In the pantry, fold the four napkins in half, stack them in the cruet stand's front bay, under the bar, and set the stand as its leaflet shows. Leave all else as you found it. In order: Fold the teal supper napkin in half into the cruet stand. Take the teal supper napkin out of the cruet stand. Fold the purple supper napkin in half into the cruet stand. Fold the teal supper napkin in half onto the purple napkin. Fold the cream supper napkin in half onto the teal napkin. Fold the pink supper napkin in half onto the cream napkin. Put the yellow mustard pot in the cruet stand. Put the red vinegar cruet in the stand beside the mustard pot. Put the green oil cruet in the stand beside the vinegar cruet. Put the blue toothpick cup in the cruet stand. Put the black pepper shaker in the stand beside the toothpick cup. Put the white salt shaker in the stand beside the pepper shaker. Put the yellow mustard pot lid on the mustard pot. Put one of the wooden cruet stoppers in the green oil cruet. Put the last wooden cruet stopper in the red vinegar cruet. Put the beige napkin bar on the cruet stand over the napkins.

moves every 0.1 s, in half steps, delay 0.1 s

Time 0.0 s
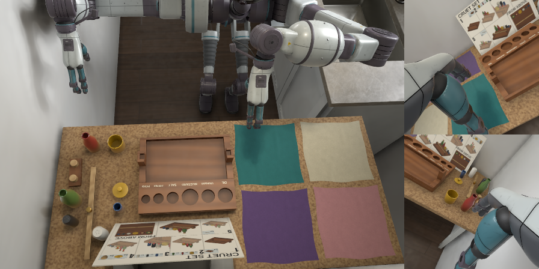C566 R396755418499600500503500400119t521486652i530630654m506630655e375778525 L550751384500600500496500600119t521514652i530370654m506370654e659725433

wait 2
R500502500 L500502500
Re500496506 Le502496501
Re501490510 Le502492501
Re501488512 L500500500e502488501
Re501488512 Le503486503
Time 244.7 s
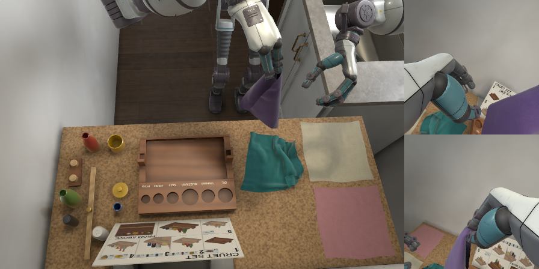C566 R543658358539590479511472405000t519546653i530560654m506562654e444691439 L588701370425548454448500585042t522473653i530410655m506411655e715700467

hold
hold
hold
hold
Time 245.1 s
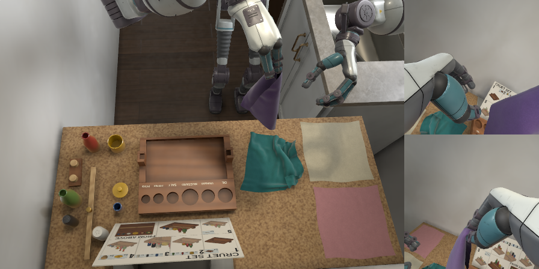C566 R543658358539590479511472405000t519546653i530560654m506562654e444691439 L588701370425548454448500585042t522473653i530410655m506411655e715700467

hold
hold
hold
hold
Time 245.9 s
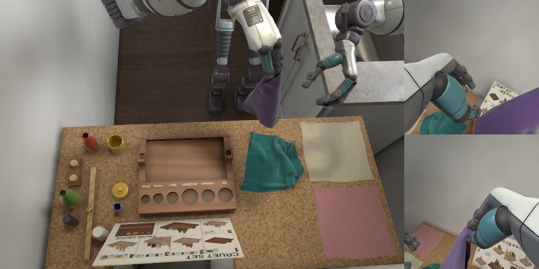C566 R543658358539590479511472405000t519546653i530560654m506562654e444691439 L588701370425548454448500585042t522473653i530410655m506411655e715700467

hold
hold
hold
hold
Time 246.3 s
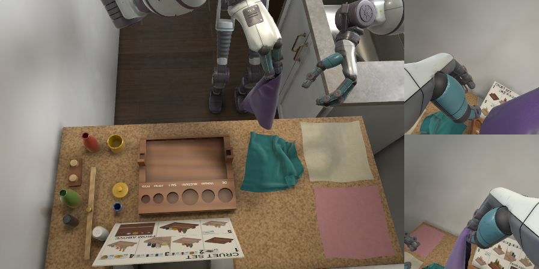C566 R543658358539590479511472405000t519546653i530560654m506562654e444691439 L588701370425548454448500585042t522473653i530410655m506411655e715700467

hold
hold
hold
hold
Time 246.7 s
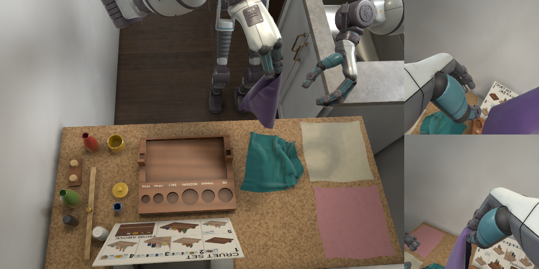C566 R543658358539590479511472405000t519546653i530560654m506562654e444691439 L588701370425548454448500585042t522473653i530410655m506411655e715700467

hold
hold
hold
hold
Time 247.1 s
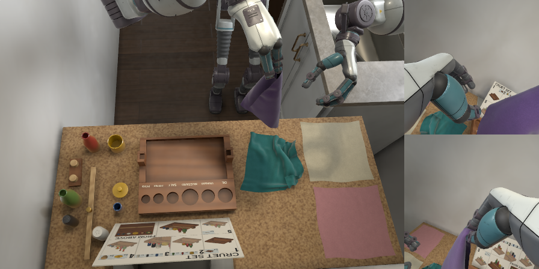C566 R543658358539590479511472405000t519546653i530560654m506562654e444691439 L588701370425548454448500585042t522473653i530410655m506411655e715700467

hold
hold
hold
hold
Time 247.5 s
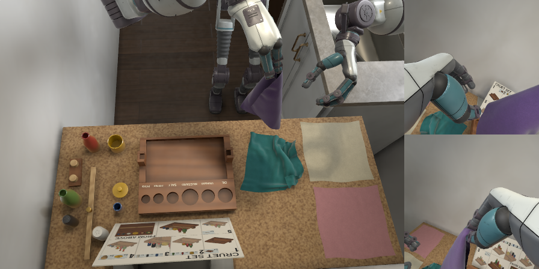C566 R543658358539590479511472405000t519546653i530560654m506562654e444691439 L588701370425548454448500585042t522473653i530410655m506411655e715700467

hold
hold
hold
hold
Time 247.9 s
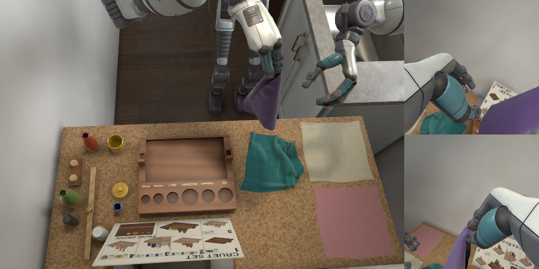C566 R543658358539590479511472405000t519546653i530560654m506562654e444691439 L588701370425548454448500585042t522473653i530410655m506411655e715700467

hold
hold
hold
hold
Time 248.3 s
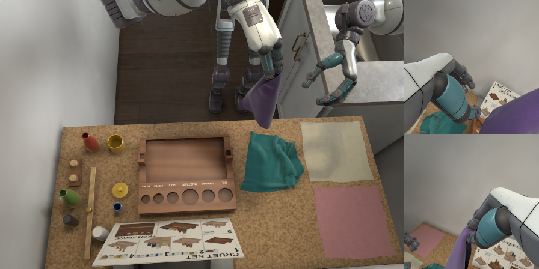C566 R543658358539590479511472405000t519546653i530560654m506562654e444691439 L588701370425548454448500585042t522473653i530410655m506411655e715700467

hold
hold
hold
hold
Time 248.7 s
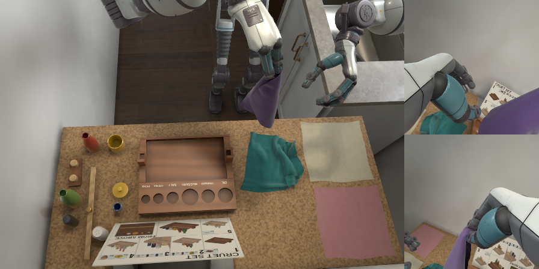C566 R543658358539590479511472405000t519546653i530560654m506562654e444691439 L588701370425548454448500585042t522473653i530410655m506411655e715700467

hold
hold
hold
hold
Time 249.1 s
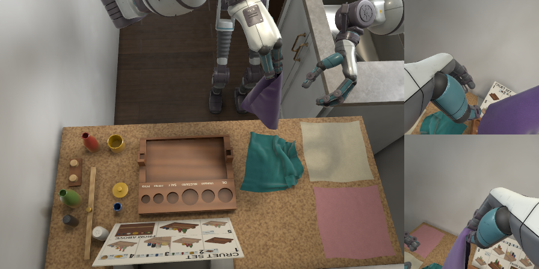C566 R543658358539590479511472405000t519546653i530560654m506562654e444691439 L588701370425548454448500585042t522473653i530410655m506411655e715700467

hold
hold
hold
hold
